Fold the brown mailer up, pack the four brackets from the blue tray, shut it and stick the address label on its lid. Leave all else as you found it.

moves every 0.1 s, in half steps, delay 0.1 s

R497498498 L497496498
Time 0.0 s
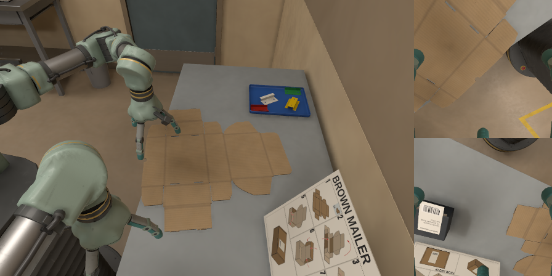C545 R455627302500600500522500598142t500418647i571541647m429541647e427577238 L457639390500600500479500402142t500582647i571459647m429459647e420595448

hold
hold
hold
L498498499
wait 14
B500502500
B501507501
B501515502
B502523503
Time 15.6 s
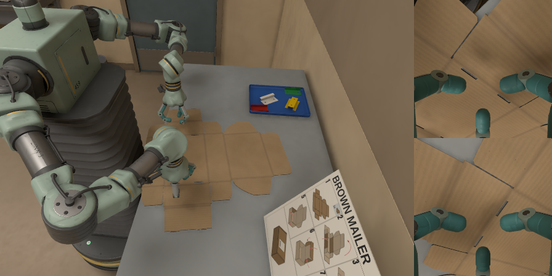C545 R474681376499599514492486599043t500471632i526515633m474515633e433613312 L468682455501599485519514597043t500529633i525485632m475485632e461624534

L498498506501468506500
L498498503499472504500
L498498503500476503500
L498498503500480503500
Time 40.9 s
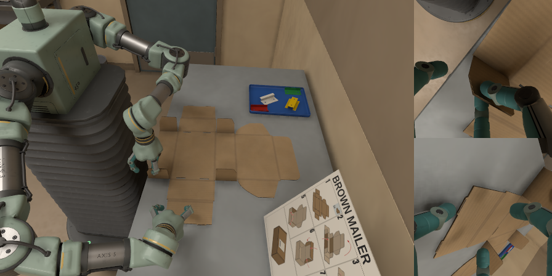C545 R474685348502571570502430571073t500455647i538522647m461522647e406620298 L452679390500600500544500590030t500505645i547473646m492493647e471615458

L509448502
L510450503
L509456502
R493498510 L506464502
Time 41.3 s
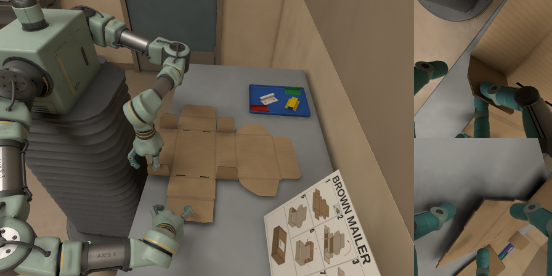C545 R474685348502571570502430571073t500455647i538522647m461522647e406620298 L454672390500600500544500590030t500505644i547473646m492493647e472609458

R485502521 L503474502
R481504533 L502482501
R483502540 L500490503
R491500543
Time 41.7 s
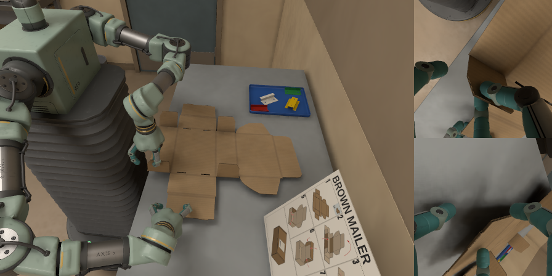C545 R472686351502571570502430571073t500455647i538522647m461522647e405620298 L455668390500600500544500590030t500505644i547473646m492493647e472607458

R497498545
R504498545 L495512504
R515496543 L486538502
R517496535 L480558503
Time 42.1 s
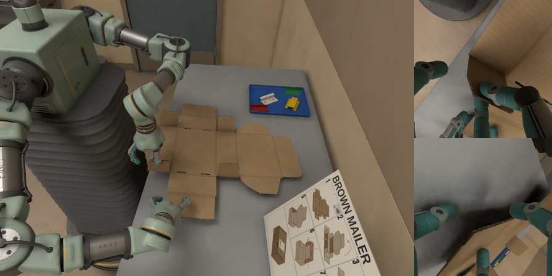C545 R472687358502571570502430571073t500455647i538522647m461523647e407621299 L455669390500600500544500590030t500505644i547473646m493493647e472608458

R513496522 L479562502
L485548504
hold
hold
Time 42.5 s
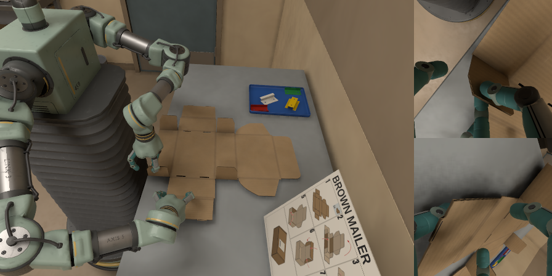C545 R474687361502571570502430571073t500455647i538522647m461523647e409622300 L452678390500600500544500590030t500505644i547473646m492493647e471614458

R498496503
hold
hold
Lt500499500m506505497
Rt500499499 Lt500501500m501500500
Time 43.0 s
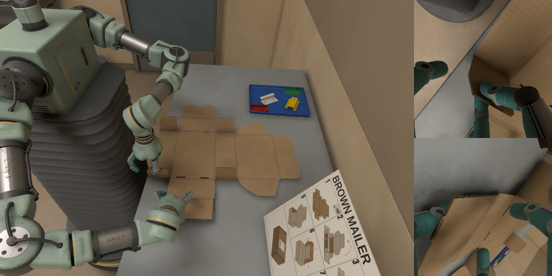C545 R474686362502571570502430571073t500455647i538522647m461523647e409622300 L452679390500600500544500590030t500505645i547473646m492493647e471615458

Lt500501500i501499500m499499500
Lt500502499i503498500m498499499
Lt500503499i504498500m497499499
Rt500501501 Lt500513500i507496500m489495499
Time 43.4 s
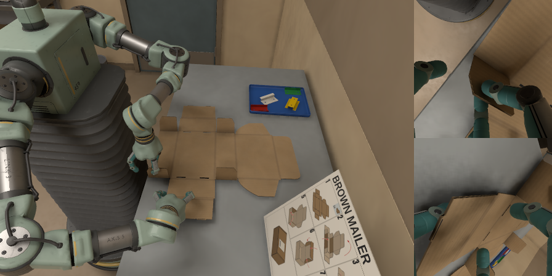C545 R474686362502571570502430571074t500454646i538522647m461523647e409622300 L452679390500600500544500590036t500508644i549471647m490492647e471615458

Lt500528502i513493500m476488500
Lt500534502i518489500m472486500
Lt500533501i516491500m472485500
Lt500524500m479489499
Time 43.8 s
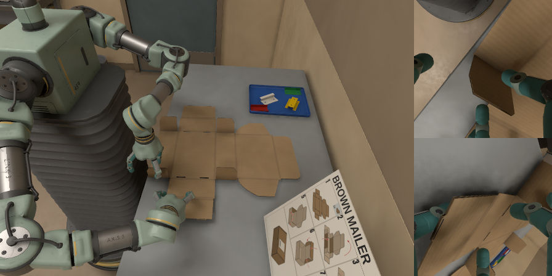C545 R474686362502571570502430571074t500455647i538522647m461523647e409622300 L452679390500600500544500590095t500544647i568460647m462478647e471615458

hold
hold
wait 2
Rt500501499 Li498501500
Li496502500
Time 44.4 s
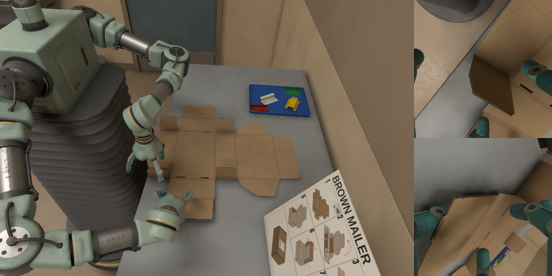C545 R474686362502571570502430571074t500455647i538522647m461523647e409622300 L452679390500600500544500590115t500557647i571459647m450471646e471615458

Li495503500
Li495503499
Li495503499
Rt500499500 Li495503500
Li495503500
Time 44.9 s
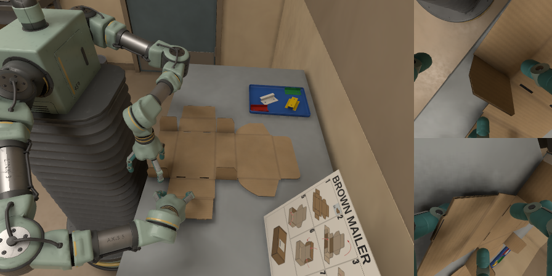C545 R474686362502571570502430571073t500455646i538522647m461523647e409622300 L452679390500600500544500590108t500558647i562464646m450471646e471615458

Li494503500
Rt500500501 Li494503500
Li494503500
Li494504500
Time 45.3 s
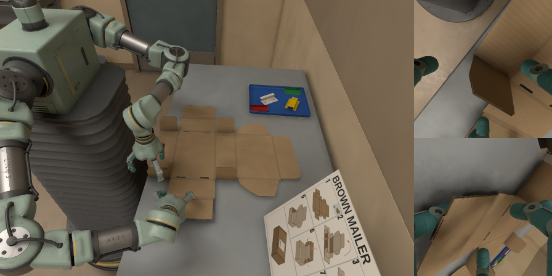C545 R474686362502571570502430571074t500455647i538522647m461523647e409622300 L452679390500600500544500590103t500558647i555468647m450471646e471615458

Li495503500
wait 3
Rt500501499
L498492503
L496480502
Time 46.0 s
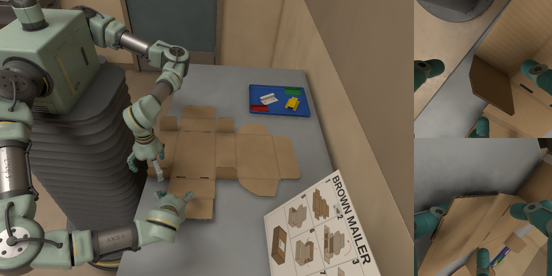C545 R474686362502571570502430571073t500455647i538522647m461523647e409622300 L452679390500600500544500590100t500558647i550471646m450471646e471615458

L496462502500502500500
L496446505
L522438541
L566438603
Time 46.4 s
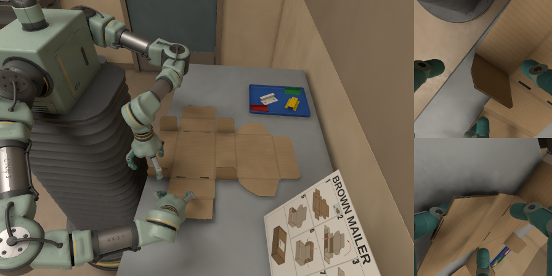C545 R474686362502571570502430571073t500455646i538522647m461523647e409622300 L452673390500600500544500590100t500558647i550471646m450471646e472610459

L609458659500486500500
L630490685499464502500
Rt500499501 L628526681499444502500
L613556660500432500500
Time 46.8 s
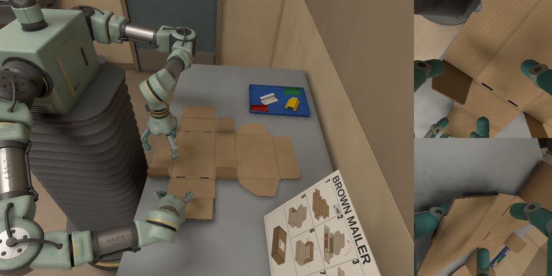C545 R474686362502571570502430571073t500455646i538522647m461523647e409622300 L469668414500600500535501594100t500558647i550471646m450471646e478607488

L593572633501440498500
L571578607501460498500
Rt500501500 L551578582
L535576560
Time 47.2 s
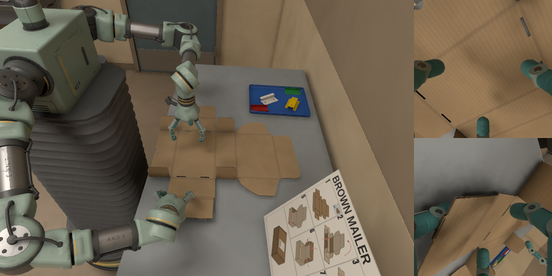C545 R474686362502571570502430571074t500454647i538522647m461523647e409622300 L484679435500600499505501600100t500558647i550471646m450471646e475615506

L520570540
L511560523
L503550510
Rt500500499 L499542504
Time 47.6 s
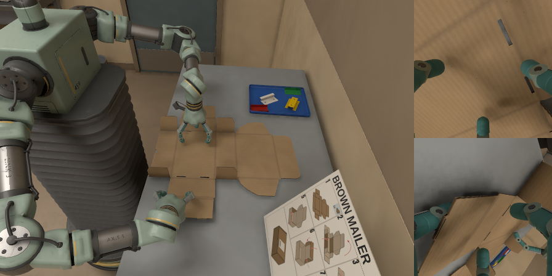C545 R474686362502571570502430571074t500455647i538522647m461523647e409622300 L488691441500600500504500600100t500558647i550471646m450471646e473621509

R521484505503502500500 L496530502
R561462515506502499500 L496518502
R579446531t500501500
R564448547
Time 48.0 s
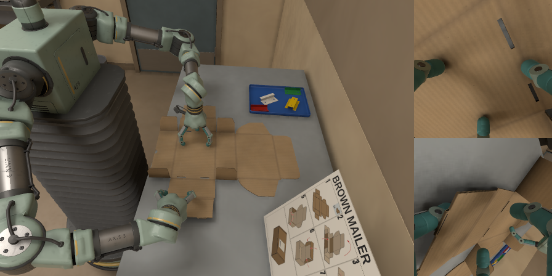C545 R479683362503570572502428570074t500454646i538522647m461523647e414622303 L488694441500600499504501600100t500558646i551471646m450472646e472623509

R533456559496500499500 Lm500499501
R511462563487500501500 Li499499501m500498501
R503462564477500501500
R501460563472500501500 Lm499498501
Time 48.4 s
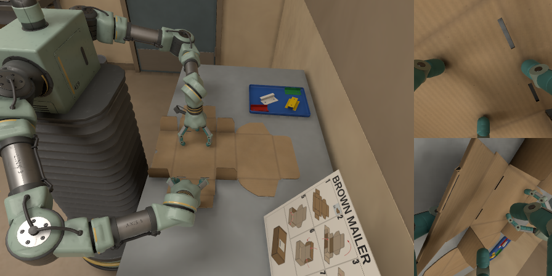C545 R485677371503572570502430572074t500454646i538522647m461523647e420620305 L488694441500600499504501600100t500558646i551472646m450472646e472623509

R501458566464500501500t500502500 Li499499502
R502456571459500502500
R502460581450500500500t500503500
R502468588442500502500 Lt500500501i499498502m499497501
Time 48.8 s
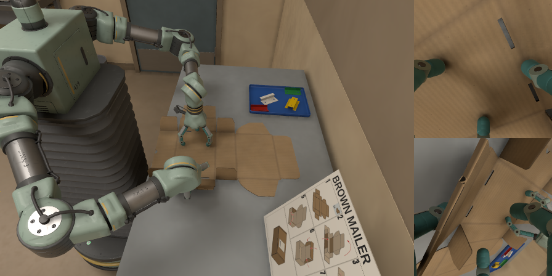C545 R486671381502584554503446584074t500454647i538522647m461523647e430614309 L488693441500600499504501600099t500558646i551472646m450472646e472623509

R503478594442500502500
R503486597450500500500
R502492581464500501500
R500496554
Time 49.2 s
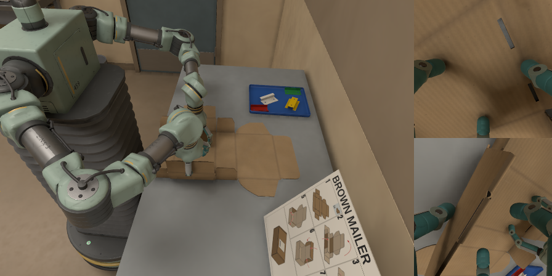C545 R486668395501596526503474596074t500455647i538522647m461523647e447607324 L488693441500600499504501600099t500557647i550471647m450472647e472623509

R499490504497500500500t500502500 Li499498500m498497500
R498478446516500499500 Lt500501500
R496458400528500499500
R495438375536500499500
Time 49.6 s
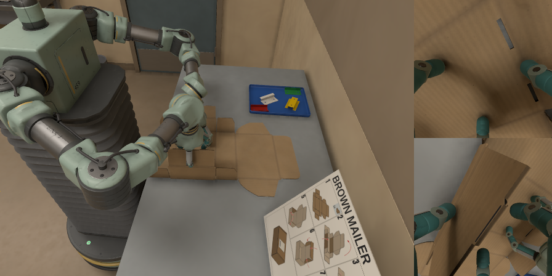C545 R486666395501597525503475597073t500456647i538522647m461523647e443606320 L488693441500600499504501600099t500557647i551471647m450471647e472622509

R495416372536500499500 L496518502t500502500i498499501
R497394376531500498500
R495400402523500499500t500499500e433456446
R497430440 Li498498501
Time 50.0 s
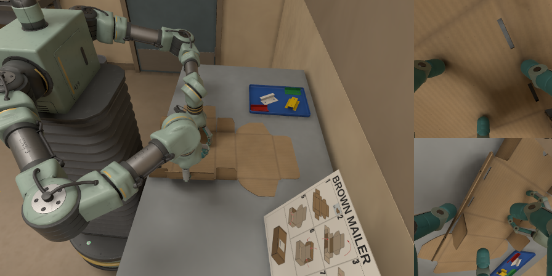C545 R485652375502590543503457590073t500457647i538522647m461523647e427601306 L488693441500600499504501600099t500558647i550471646m450472647e472623509

hold
Lm498496501
R502496501500500500500
hold
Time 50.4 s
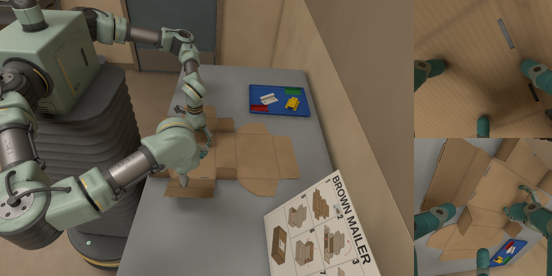C545 R485646370502589546503454589073t500456647i538522647m461523647e425599304 L488693441500600499504501600099t500558647i550471647m450472647e472623509

R499498504500498500500t500496500i504502500m497502500 L496514505m497496500
R501500518497488500500t500487500i511506500m490506500 L498490509
R502500538493476500500i511506500m489506500 L498462513
R501500566488462499500t500492500 L491424516
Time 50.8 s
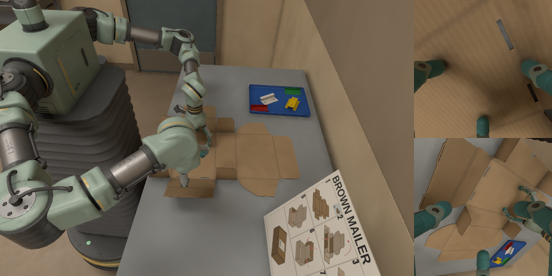C545 R485647371499589546499454589093t500445647i547527647m453527647e427599305 L488692442500600499504501600102t500559647i549469647m448469647e472622510

R500500587484450498500 L480396517500502500500t500500499i500501500m501501500
R496504599481440496500 L474404515500506500500t500499500i501501500m502503500
R499508603480436493500 L472428514500510503500i501501499
R499516603482436491500 L476448512500512503500i501501499
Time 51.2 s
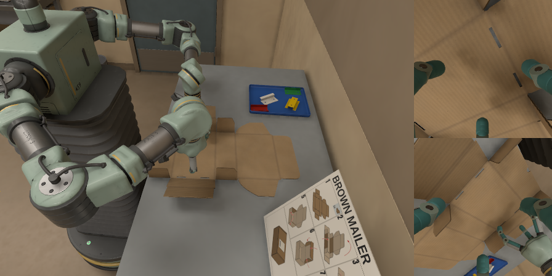C545 R486647385489593535470463588099t500443647i550528647m450529647e441596316 L485678444500600499506501600100t500558647i549470647m449470647e474613514

R501522600482438491500 L476458512500514503500
R500532597483438490500 L464464518500518503500
R498540593484438488500 L447470525499522504500
R496550586485436487500 L433472530499524504500
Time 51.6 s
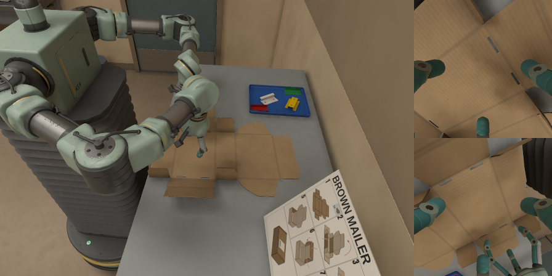C545 R486652401483596521439474575099t500443647i550528647m450529647e454593332 L480672447498600500516501599100t500558647i550471646m449471647e473609517

R496560579486436485500 L426476533499524504500
R496570566487436483500 L425480534499526504500
R496580556490438483500 L425486534499526504500
R497586545491438481500 L425490534499526504500
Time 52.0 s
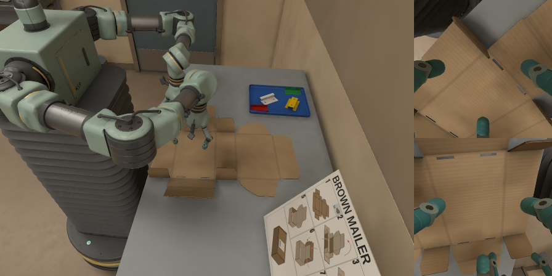C545 R486664412487599508415485550099t500443647i550528647m450529647e461595346 L468669452496600499530502596100t500558647i550471646m449471647e472607522

R497590535494438481500 L426494533499524504500
R496588522494440481500 L438496527499520504500
R497584515496444482500 L453496520500516503500
R497568508498454486500 L465496514500512503500
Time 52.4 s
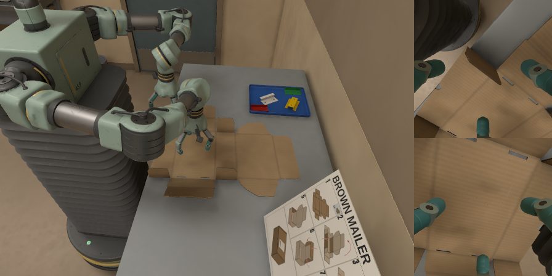C545 R486678417495600501402495519099t500443647i550528647m450529647e464601353 L458668457494600499541503591100t500558647i550471646m449471647e470608527

R496550502498466489500 L470498510500510503500
R496528499500480493500
L488498503
hold
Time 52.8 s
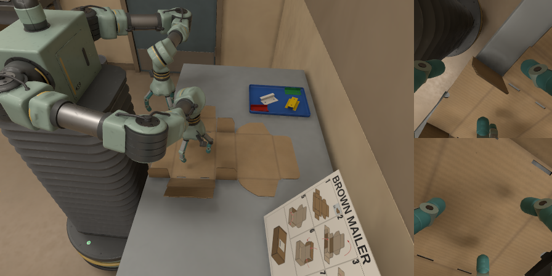C545 R486685417500600500400500503099t500443647i550528647m450529647e464604354 L455668459493600500545503589100t500558647i550471646m449471647e469608528

R498498499
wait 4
R498498496 L498498496
hold
hold
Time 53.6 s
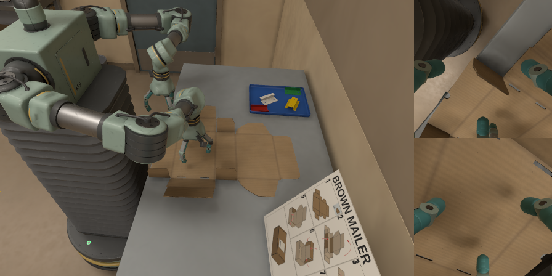C545 R486685417500600500400500503099t500443647i550528647m450529647e463604354 L455668459493600500545503589100t500558647i550471646m449471647e469608527

hold
hold
Lt500478500i507496501m518510500
Li509495501m519511500
Li509495500m516509499
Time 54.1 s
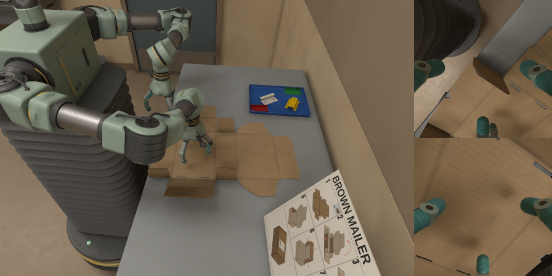C545 R486685417500600500400500503099t500443647i550528647m450529647e463605354 L455668458493600500545503589088t500546648i554469647m458476647e470608527

Li509495499
Li509495499
Li508496499
Li507496499
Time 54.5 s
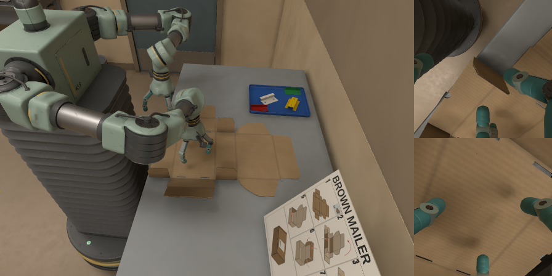C545 R486685417500600500400500503099t500443647i550528647m450529647e463605354 L455668458493600500545503589082t500536647i565462647m469482646e470608527

Li507496499
Li507496498
Li505497498
hold
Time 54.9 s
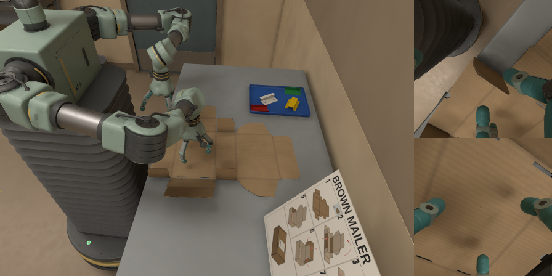C545 R486685417500600500400500503099t500443647i550528647m450529647e463605354 L455668458493600500545503589089t500536647i574458645m469482646e470608527

hold
R498512499 L497512498
R498526499 L497528498
R497538498 L495540496
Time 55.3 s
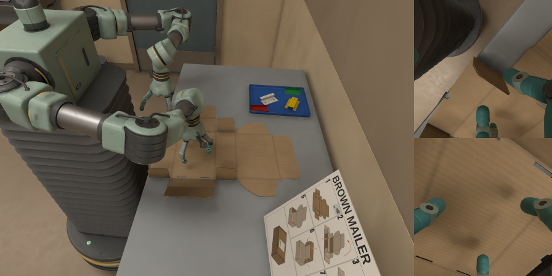C545 R486687417500600500400500503099t500443647i550528647m450529647e463606354 L455670458493600500545503589090t500536647i576457644m469482646e469609527

R497540498 L496544495
R497540498 L496544495500498500500
R497538498 L495542496
R497528498 L497528498
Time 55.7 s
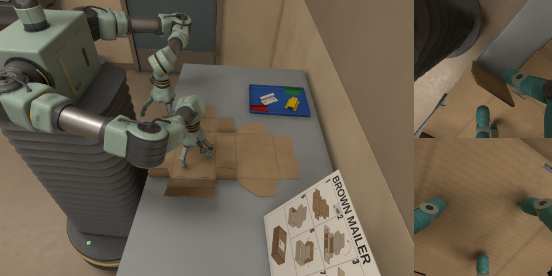C545 R486693417500600500400500503099t500443647i550529646m450529647e463610354 L454677458492600500544503590090t500536647i576457644m469482646e469614527

hold
L498504499
hold
Ri500501501
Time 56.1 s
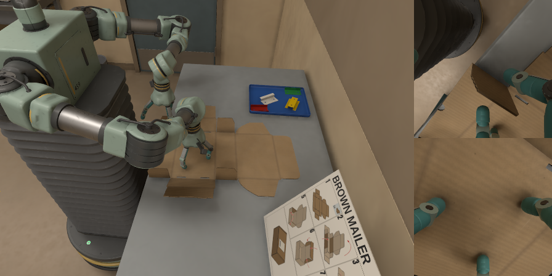C545 R486694417499600500400499503100t500443647i551529646m450529646e463610355 L454680458493600500544503590090t500536647i576457644m469482646e468616527

Rt500499500
Ri499500501 Lt500484501m509505502
Lt500486502m509505503
Lt500484501m509505502
Lt500481497m512507499
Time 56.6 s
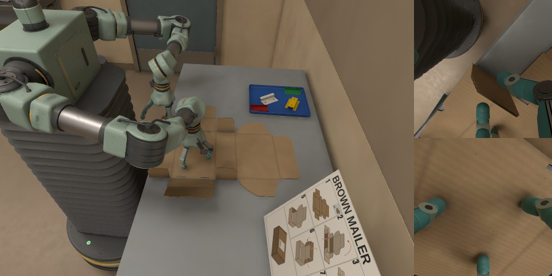C545 R486694417500600500400500503100t500443647i550529646m450529646e463610355 L454680458493600500544503590076t500523649i576457644m476486649e468616527

Ri499500502 Lt500483496m514508497
Lm514508497
Rt500498500 Lm512507496
Lt500498499m512507495
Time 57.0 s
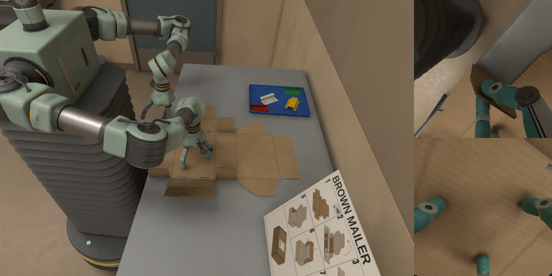C545 R486693417499600500400499503100t500443647i550529646m450529646e463610355 L454680458493600500544503590055t500506645i576457644m489493647e468616527

Rm499499501 Lt500496498m514509493
Lt500494497
Lt500492495
Lt500491495
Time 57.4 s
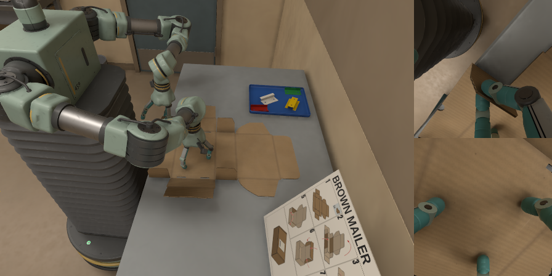C545 R486693417499600500400499503100t500442647i550529647m450529646e463610355 L454680458493600500544503590053t500507646i576457644m492495647e468616527

Lt500490495
hold
L498498499
Rm498499501 L503494500
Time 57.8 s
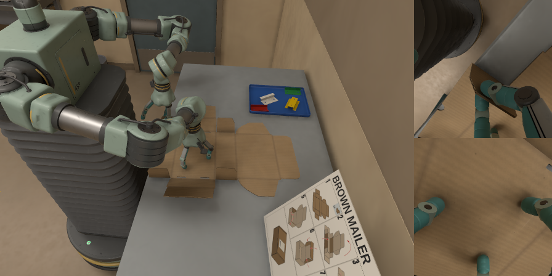C545 R486693417499600500400499503100t500442647i550529647m450529646e463610355 L454680458493600500544504590052t500505645i576457644m492494647e468616527

L508490499
L517486497
L525482496
Rt500500499i499501501 L534480495e507474498
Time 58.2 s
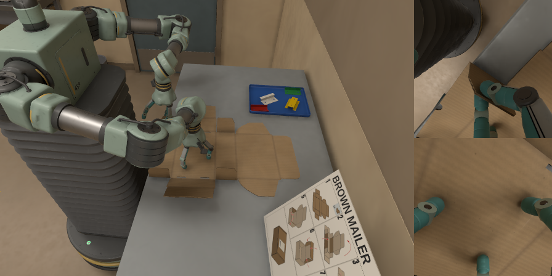C545 R486693417499600500400499503100t500441647i550529647m450529647e463610355 L456678457492600500544504590052t500505645i576457644m492493647e469614527

L541478495
Rt500501500 L546480494
L551484495501500498500
L555488493
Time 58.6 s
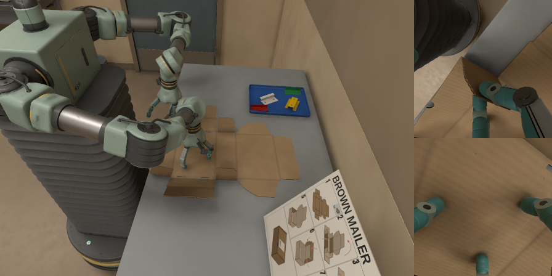C545 R486693417499600500400499503099t500442646i550529647m449527647e463610355 L463676457492600500544503590052t500504645i576457644m494491647e470611526

Rm499501500 L556494494
Rm499502500 L558500493
L556506494
L555512493
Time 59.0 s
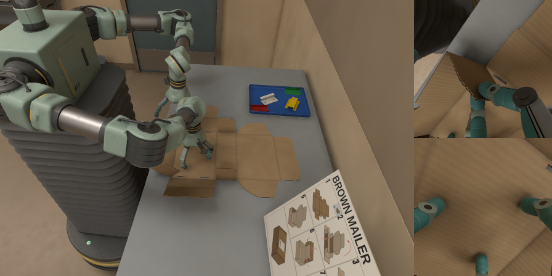C545 R486693417499600500400499503099t500442646i550529647m449527646e463610355 L471675456492600500544503590051t500503644i576457644m497490646e470609525

Rm499503501 L551518495
L548526496
Rm499503501 L545532496
L541538495
